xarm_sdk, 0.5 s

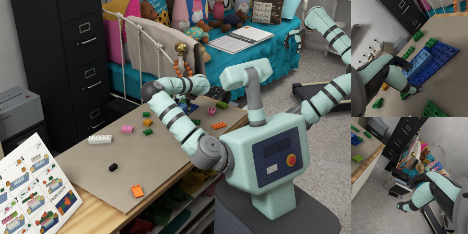R 389 -430 299, 0 0 -100, 100 0 0, 50, tips 13 8 104, 20 70 105, 5 71 105. L 560 54 47, 5 1 -100, -94 -35 -4, 51, tips 13 -7 105, 20 -71 105, 5 -70 104. Base. Camera -896 1015 1092, 72 -46 -53, -54 -84 -1
right.set_servo_cartesian([389.3, -429.9, 298.6, -180.0, -0.1, 90.0])
right.set_gripper_position(527)
right.move_thumb(12.7, 8.0, 104.3)
right.move_index(19.8, 70.5, 105.5)
right.move_middle(5.2, 70.8, 105.1)
left.set_servo_cartesian([559.7, 54.3, 47.3, -177.4, -0.6, -69.7])
left.set_gripper_position(534)
left.move_thumb(12.7, -7.4, 104.8)
left.move_index(19.8, -71.1, 104.9)
left.move_middle(4.8, -70.3, 104.2)
base.move(0.0, 0.0, 0.0)

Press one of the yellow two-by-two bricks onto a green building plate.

right.set_servo_cartesian([391.6, -430.2, 298.6, -179.8, -0.1, 90.0])
right.set_gripper_position(524)
right.move_thumb(12.8, 8.5, 104.6)
right.move_middle(5.2, 71.5, 105.2)
left.set_servo_cartesian([562.4, 69.9, 78.6, -179.9, 0.1, -69.3])
left.set_gripper_position(530)
left.move_index(19.8, -70.5, 105.8)
left.move_middle(5.6, -70.1, 106.0)
base.move(0.2, 0.0, 0.0)
